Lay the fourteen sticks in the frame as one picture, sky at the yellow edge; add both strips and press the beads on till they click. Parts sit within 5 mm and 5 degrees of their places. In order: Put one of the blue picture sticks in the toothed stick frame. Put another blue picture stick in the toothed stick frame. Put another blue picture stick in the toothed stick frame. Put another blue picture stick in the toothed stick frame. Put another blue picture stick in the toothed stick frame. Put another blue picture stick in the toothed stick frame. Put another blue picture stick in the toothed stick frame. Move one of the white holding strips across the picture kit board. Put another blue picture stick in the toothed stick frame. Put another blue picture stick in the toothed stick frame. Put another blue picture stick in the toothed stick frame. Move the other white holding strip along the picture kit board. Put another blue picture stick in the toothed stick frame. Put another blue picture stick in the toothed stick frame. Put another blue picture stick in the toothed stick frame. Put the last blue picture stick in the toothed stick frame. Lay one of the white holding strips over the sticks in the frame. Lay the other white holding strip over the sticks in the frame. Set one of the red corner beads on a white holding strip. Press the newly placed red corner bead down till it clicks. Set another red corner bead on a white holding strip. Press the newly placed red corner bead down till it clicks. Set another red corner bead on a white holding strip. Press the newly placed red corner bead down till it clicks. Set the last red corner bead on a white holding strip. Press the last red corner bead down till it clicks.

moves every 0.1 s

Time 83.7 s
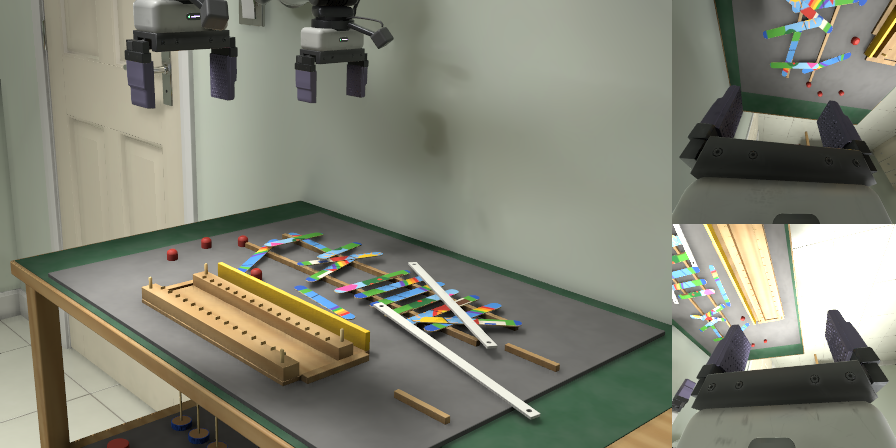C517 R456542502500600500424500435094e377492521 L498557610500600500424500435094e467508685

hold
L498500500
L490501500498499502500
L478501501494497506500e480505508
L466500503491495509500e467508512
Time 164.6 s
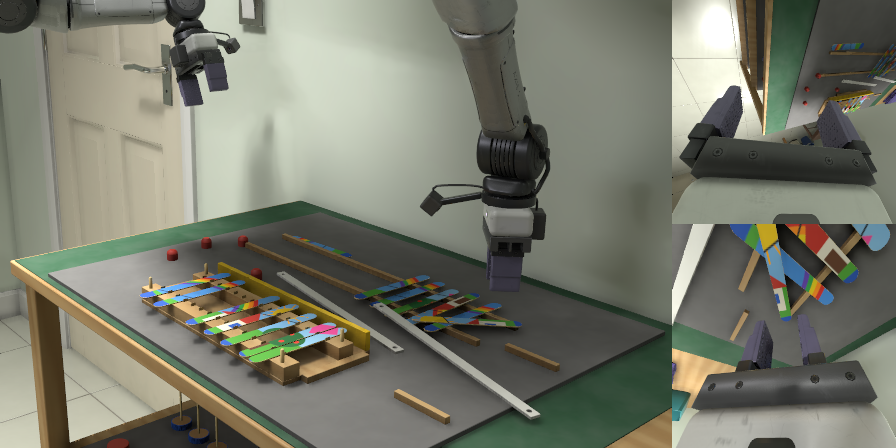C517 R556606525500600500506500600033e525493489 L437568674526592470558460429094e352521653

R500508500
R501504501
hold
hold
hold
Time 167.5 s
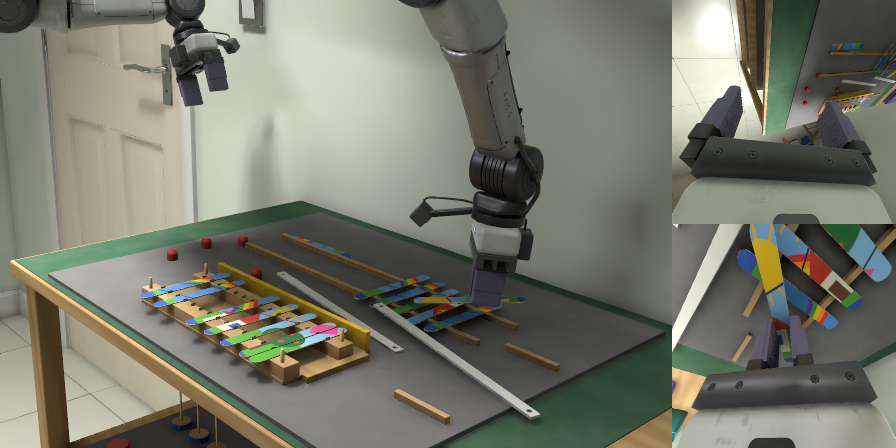C517 R550610525493600501508499600017e524496489 L437568674526592469558460429094e352520653

R470481494498526494500
R458490492499534497500
R454495491499539498500
R454499491499540499500
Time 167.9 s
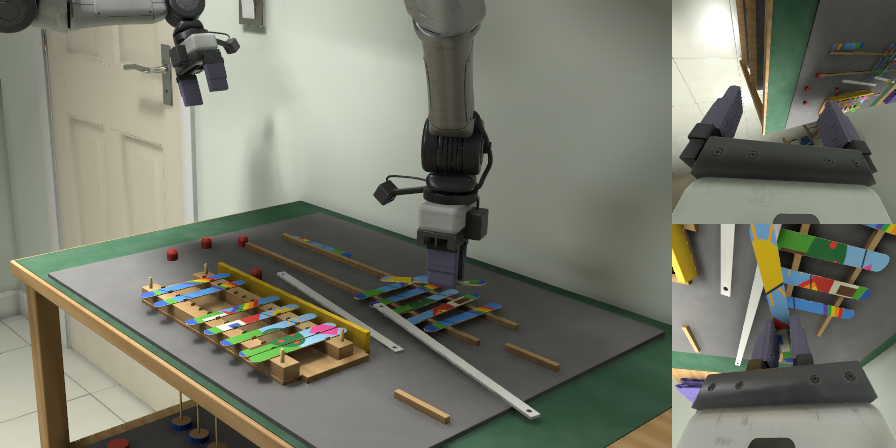C517 R535604522500600500552500586017e518491477 L437568674526592469558460429094e352520653

R454500491500540500500
R454500490501541501500
R454500490500541501500
R454501491500540500500
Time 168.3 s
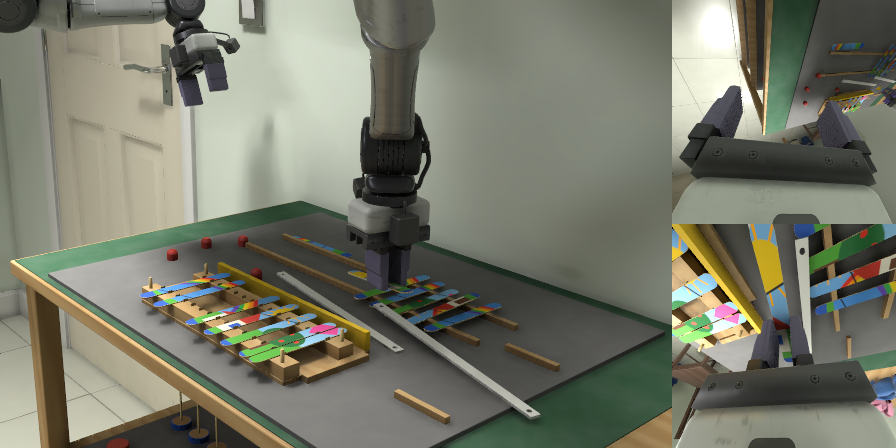C517 R517604518500600500588500548017e508494467 L437568674526592469558460429094e352520653

R454501491500540500500
R454500490500540500500
R455500490500540500500
R454501491500540500500
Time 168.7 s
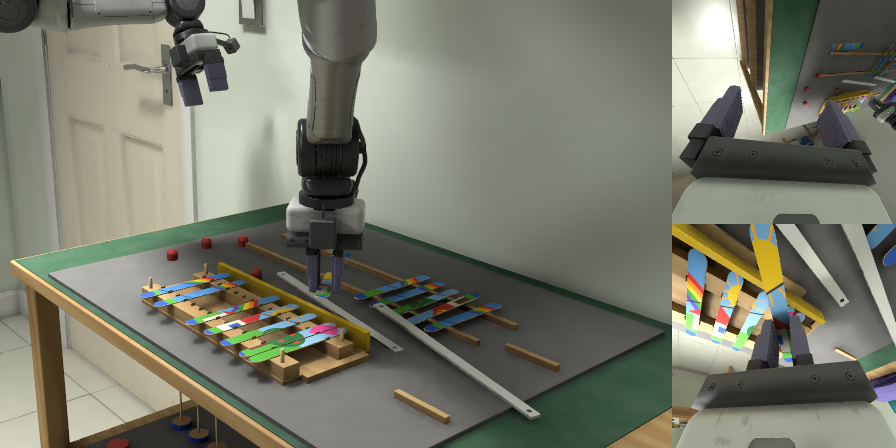C517 R495604514500600500599500483017e496496460 L437568674526592469558460429094e352520653

R454502491501539500500
R457504492502537499500
R462507493502534499500e473506492
R473511495504525497500e477507496
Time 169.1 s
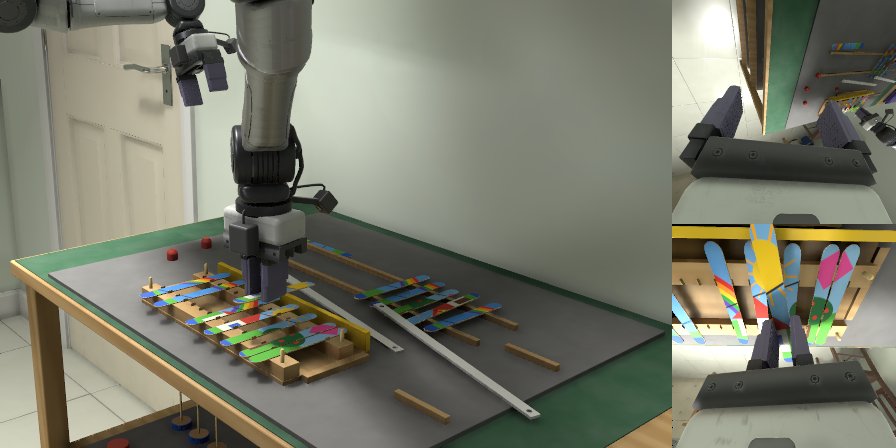C517 R476605510501600502575500434017e484498456 L437568674526592469558460429094e352520653

R485514498505514495500
R494514499504507496500
R499513501503502496500
R501510500503500497500
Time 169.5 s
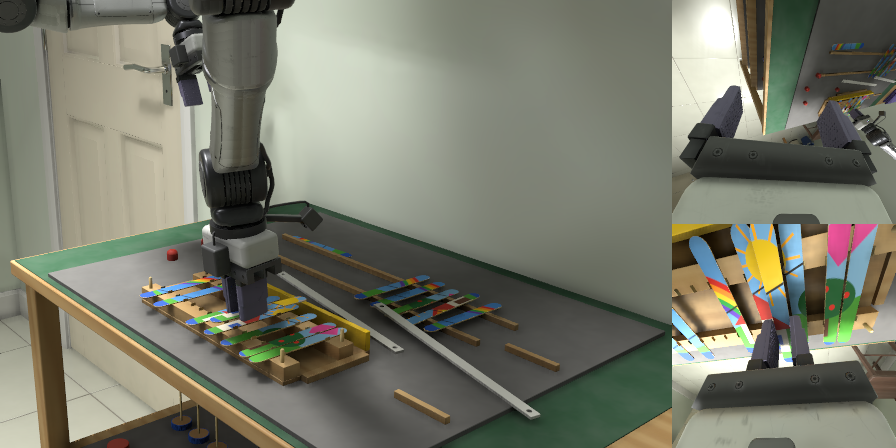C517 R473611510508599507566500425017e477502456 L437568674526592470558460429094e352520653

R500507500502500498500
R501503500501500499500
hold
R500500500
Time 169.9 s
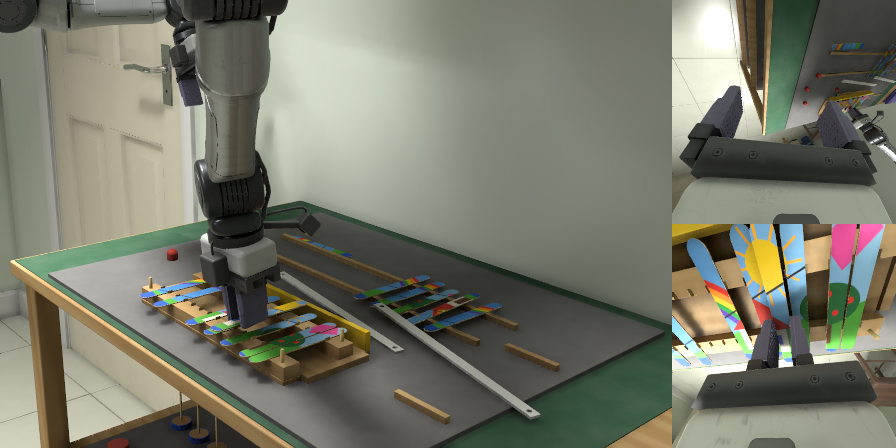C517 R473613510510599509566500425017e475503456 L437568674526592470558460429094e352520653

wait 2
R500501500499500501500
hold
R500502500499500501500
R500503500
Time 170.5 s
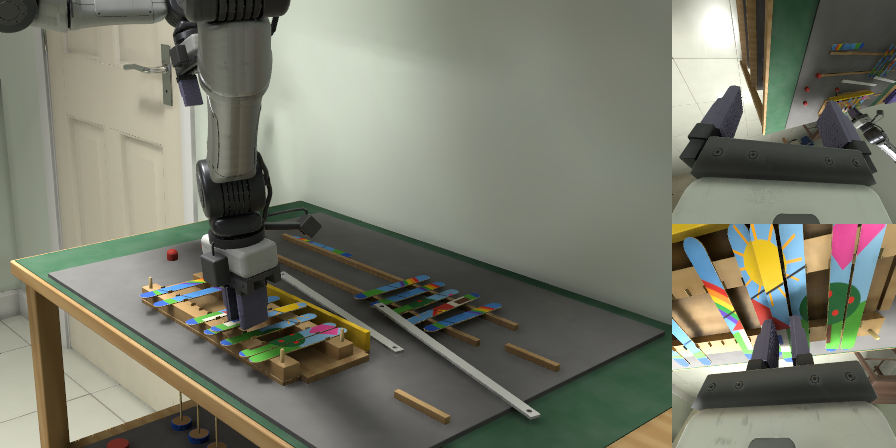C517 R472614510509599508566500425017e476503457 L437568674526592470558460429094e352520653

R500503501
R500503501
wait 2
R501500500500500500506
hold
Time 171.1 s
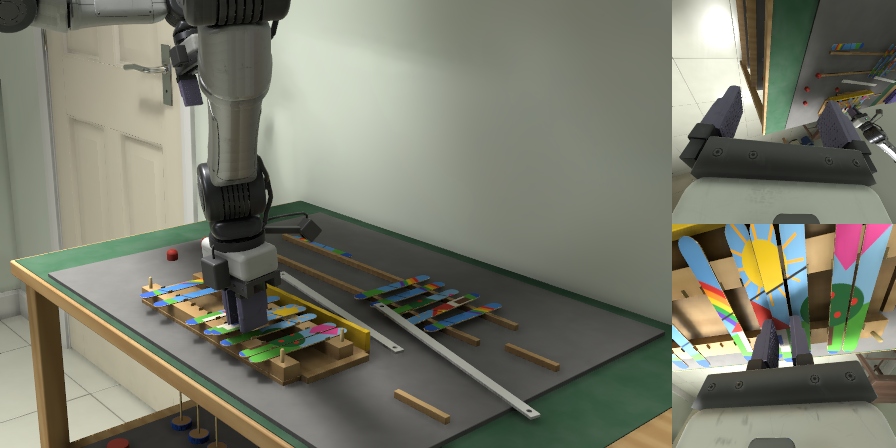C517 R472615510508599508566500425017e476504457 L437568674526592470558460429094e352520653

hold
hold
hold
hold
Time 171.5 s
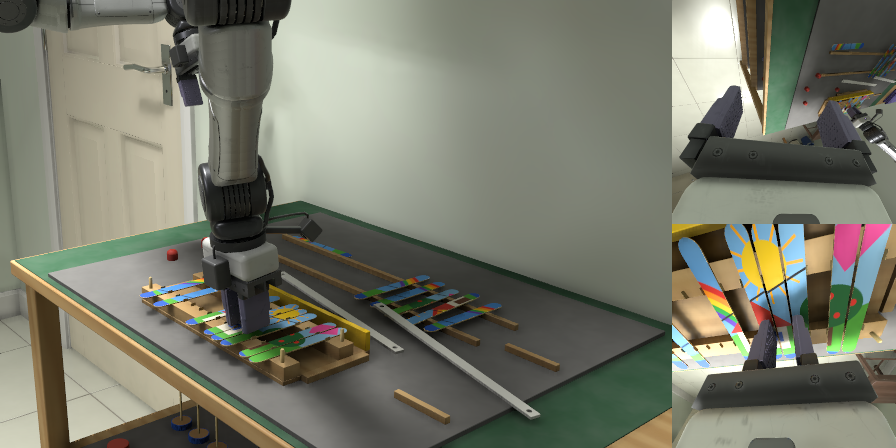C517 R473615510509599508566500425023e476504457 L437568674526592470558460429094e352520653

hold
hold
R499494499498500502500
R500487499496500504500
R510482501495500505500
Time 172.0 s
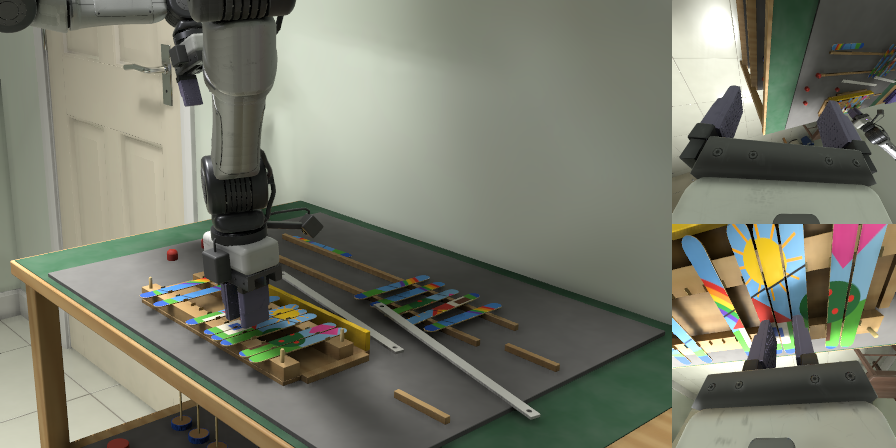C517 R473612510506600505566500425023e478502457 L437568674526592470558460429094e352520653

R520482504496500505511
R534486508497500504500
R543491510
R549494512499500501500
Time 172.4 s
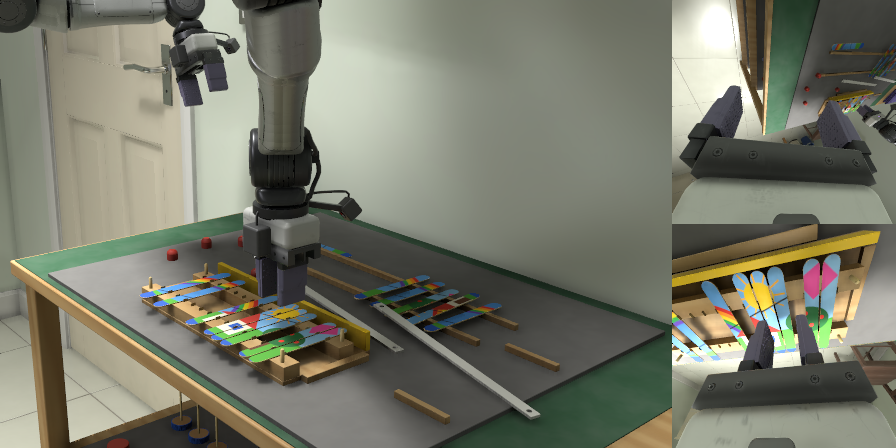C517 R486606513500600500566500425034e487499458 L437568674526592470558460429094e352520653

R550495512
R550496512500501500500
R550496511e522499512
R550496511
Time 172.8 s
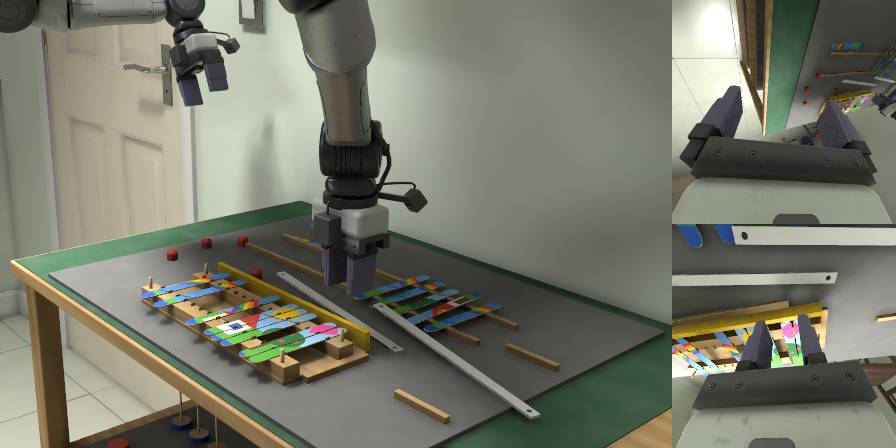C517 R505604517500600500565500424034e496499462 L437568674526592470558460429094e352520653

R550496512
R549497512
R548498512
R542501510500501500500
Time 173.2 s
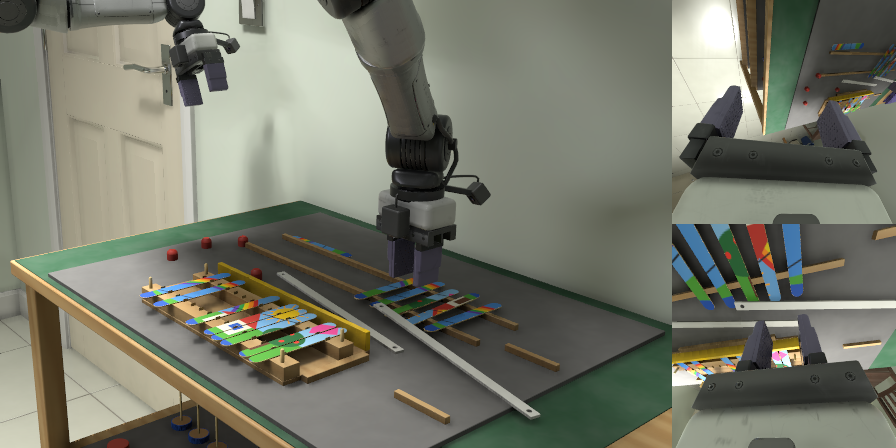C517 R529603523500600500565500424034e504500469 L437568674526592470558460429094e352520653

R532505508
R519509504
R508511501
R501510500
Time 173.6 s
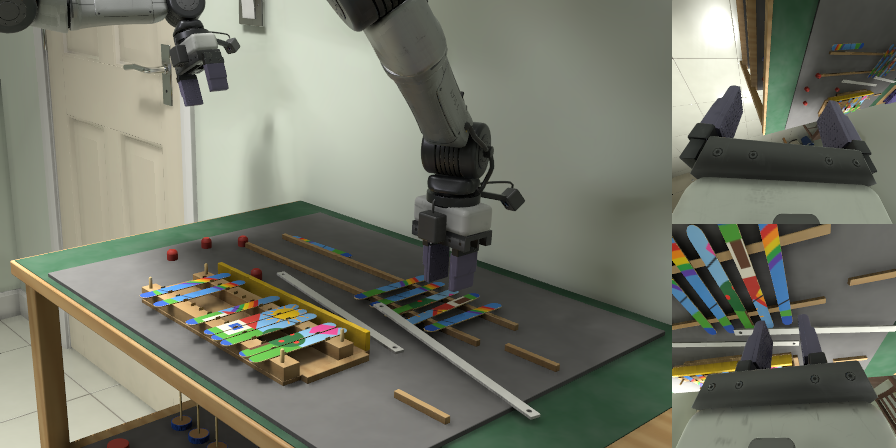C517 R538606525500600500564500424034e507503475 L437568674526592470558460429094e352520653

R500508500
R500504500
hold
hold
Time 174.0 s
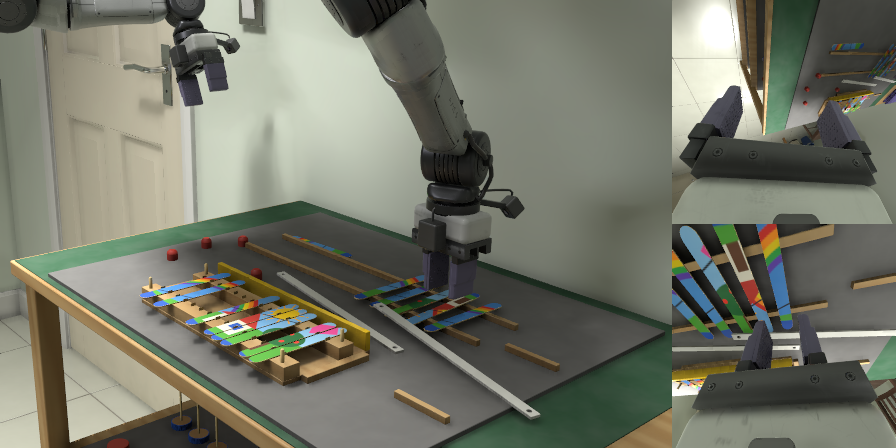C517 R538608525500600500564500423034e506505476 L437568674526592470558460429094e352520653

R505506504500500500491
R510512509
R514518514
R515520513
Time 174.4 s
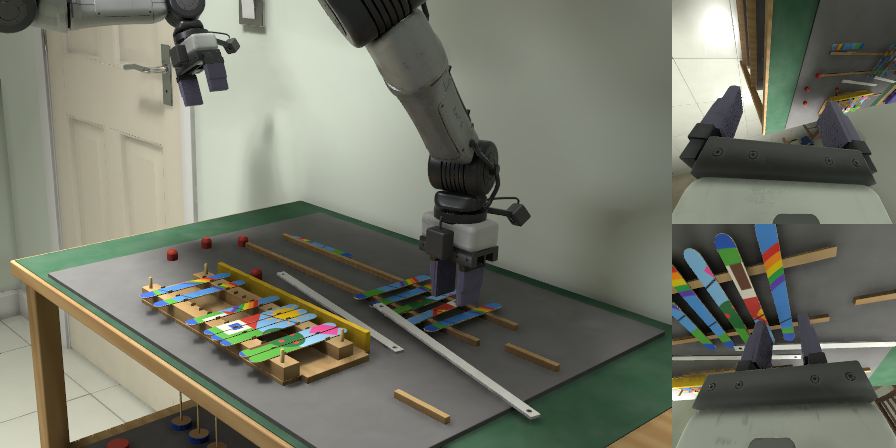C517 R542613528500600500564500423034e507508482 L437568674526592470558460429094e352520653

R511519509
R506515504
R502510501
R500506500
